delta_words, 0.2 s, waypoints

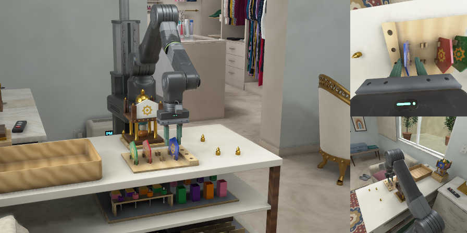R -8 499 1560, 0 100 0, -95 0 -33, 34. Base. Camera 564, 0 25 97, 100 0 0

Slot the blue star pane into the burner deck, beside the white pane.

R right 0 tipaway 0 close 34 B500500500
